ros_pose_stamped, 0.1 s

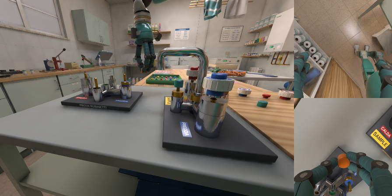R 526 -316 981, -3 0 -100, -100 7 3, 15, tips 0 -17 145, 12 14 146, -12 16 147. L 301 380 1116, 0 0 -100, 0 -100 0, 126, tips 0 75 145, 12 -74 147, -12 -74 147. Base. Head -38 20. Camera 177 -57 1009, 74 -58 -34, -62 -79 0
right_pose: {position: {x: 0.5262, y: -0.3159, z: 0.9814}, orientation: {x: 0.682, y: -0.731, z: -0.011, w: 0.012}}
right_gripper: {position: 0.0150}
right_thumb: {thumb_x: 0.0000, thumb_y: -0.0172, thumb_z: 0.1451}
right_index: {index_x: 0.0115, index_y: 0.0141, index_z: 0.1461}
right_middle: {middle_x: -0.0115, middle_y: 0.0158, middle_z: 0.1468}
left_pose: {position: {x: 0.3010, y: 0.3800, z: 1.1162}, orientation: {x: -1.000, y: 0.000, z: -0.002, w: 0.002}}
left_gripper: {position: 0.1261}
left_thumb: {thumb_x: 0.0000, thumb_y: 0.0751, thumb_z: 0.1454}
left_index: {index_x: 0.0115, index_y: -0.0740, index_z: 0.1466}
left_middle: {middle_x: -0.0115, middle_y: -0.0740, middle_z: 0.1466}
base: {forward: 0.0000, left: 0.0000, turn_left: 0.000}
head: {pan: -0.665, tilt: 0.349}

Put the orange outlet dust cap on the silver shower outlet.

right_pose: {position: {x: 0.5656, y: -0.2641, z: 0.9873}, orientation: {x: 0.679, y: -0.734, z: -0.012, w: 0.007}}
right_gripper: {position: 0.0003}
right_thumb: {thumb_x: 0.0000, thumb_y: -0.0023, thumb_z: 0.1392}
right_index: {index_x: 0.0115, index_y: 0.0046, index_z: 0.1425}
right_middle: {middle_x: -0.0115, middle_y: 0.0029, middle_z: 0.1419}
left_pose: {position: {x: 0.3009, y: 0.3801, z: 1.1163}, orientation: {x: -1.000, y: 0.000, z: -0.002, w: 0.001}}
head: {pan: -0.662, tilt: 0.348}
